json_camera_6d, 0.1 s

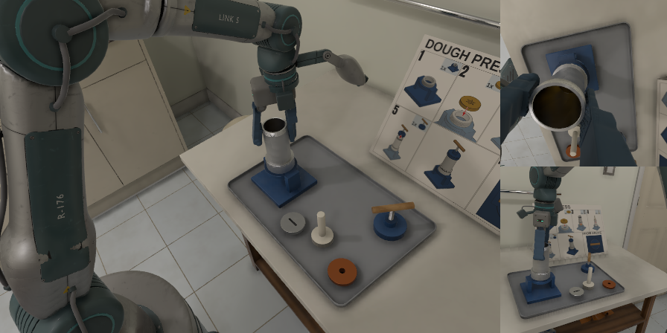R 85 -73 790, 18 69 70, 98 -19 -6, 60. Camera 676, -18 -69 -70
{"arm": {"position": [0.085, -0.073, 0.790], "rotation": [-0.094, -0.697, 0.711, 0.979, -0.193, -0.060], "gripper": 0.060}}

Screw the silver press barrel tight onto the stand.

{"arm": {"position": [0.086, -0.072, 0.789], "rotation": [-0.044, -0.696, 0.716, 0.984, -0.156, -0.091], "gripper": 0.051}}
